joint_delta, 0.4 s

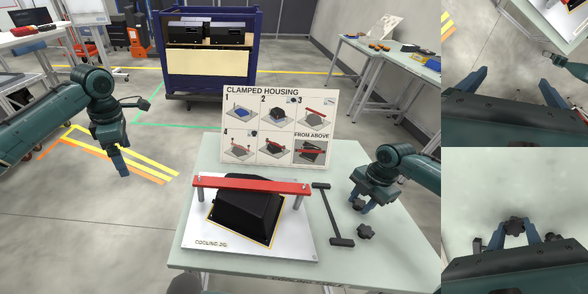R joints 24 65 -31 81 68 -82 -97, 416 -503 21, -1 0 -100, -98 -19 1, 38. L joints 74 29 -62 77 71 -105 142, 549 183 199, 0 -1 -100, -99 -17 0, 110. Torso joints 476. Base. Head -9 40. Camera 114 -13 564, 76 -12 -64, -15 -99 0

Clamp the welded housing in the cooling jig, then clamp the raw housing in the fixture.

R507507503519504484508489 L500500500500500500500500 B500500500
